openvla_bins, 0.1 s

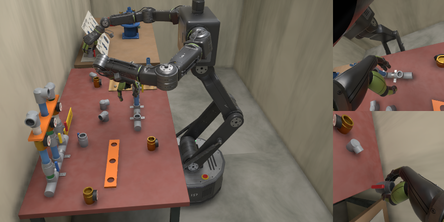R -522 -408 1958, -30 62 72, -67 40 -62, 34, tips 15 22 124, 24 72 125, 7 71 125, -10 43 56, -22 42 51. L -184 -70 1376, -1 82 57, -81 32 -49, 57, tips 15 -11 124, 24 -83 125, 6 -83 126, -10 -40 66, -21 -39 59. Base. Camera 1702, 2 -82 -57

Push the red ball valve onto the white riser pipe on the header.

128 128 127 129 128 128 51 128 130 127 128 127 129 128 128 128 128 128 128 128 128 128 128 129 127 128 128 128 151 128 128 128 128 128 128 128 128 128 128 128 128 128 128 128 128 128 128
